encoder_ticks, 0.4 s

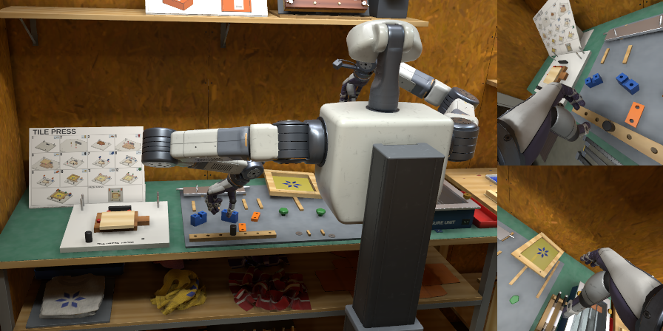R joints 91 33 -67 97 -119 94 -123, 612 -125 405, 0 0 -100, 100 0 0, 96, tips 15 -12 123, 21 106 124, 4 106 125, -13 107 122, -28 104 102. L joints 69 71 -101 131 31 -91 122, 410 347 110, 1 1 -100, -62 -78 -1, 34, tips 15 -22 124, 23 -71 125, 6 -71 125, -10 -40 66, -22 -39 60. Torso joints 821. Base. Camera -1133 538 869, 92 -16 -36, -16 -99 4
3082,2428,1285,3154,692,3123,643,96,15,-12,123,21,106,124,4,106,125,-13,107,122,-28,104,102,2832,2854,898,3540,2395,1014,3435,34,15,-22,124,23,-71,125,6,-71,125,-10,-40,66,-22,-39,60,821,0,0,2048

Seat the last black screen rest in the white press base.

3082,2428,1285,3155,692,3123,644,96,15,-12,123,21,106,124,4,106,125,-13,107,122,-28,104,102,2780,2781,876,3518,2325,1029,3448,34,15,-22,124,23,-71,125,6,-71,125,-10,-40,65,-21,-39,60,821,0,0,2048
